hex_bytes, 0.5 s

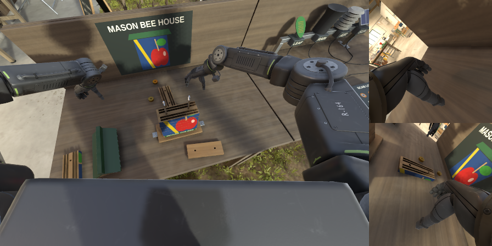R 57 512 486, 1 100 0, -96 1 29, 74, tips 13 -4 105, 17 83 105, 3 82 105, -11 82 102, -23 80 90. L -432 510 420, 0 100 -1, 97 0 -26, 73, tips 12 4 105, 18 -82 105, 3 -82 105, -10 -82 102, -23 -82 89. Base. Camera 566, 0 88 47, 100 0 0

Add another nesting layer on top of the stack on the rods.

7FF7F98008008008001408008008008008008008008008008008008008008008008018077FC8008008001718008008008008008008008008008008008008008008007CD360B44
